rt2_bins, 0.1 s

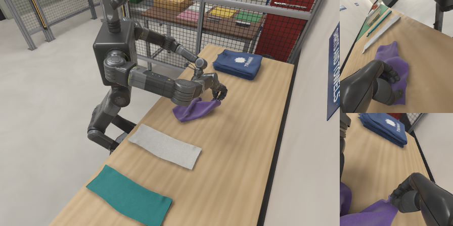R 566 -58 889, 0 0 -100, 83 56 0, 0, tips 15 39 125, 22 51 126, 3 49 126, -13 47 122, -27 49 109. L 424 54 816, 1 -5 -100, 49 87 -4, 19, tips 16 -32 123, 21 -66 125, 4 -67 125, -13 -63 122, -28 -65 109. Base. Camera 232 -1028 1761, 3 69 -72, 100 -4 0

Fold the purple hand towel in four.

0 128 128 128 128 128 128 255 128 128 128 128 128 128 128 128 128 128 128 128 128 128 128 129 128 131 128 128 128 198 128 129 128 128 128 128 128 128 128 128 127 128 128 128 128 128 128 128
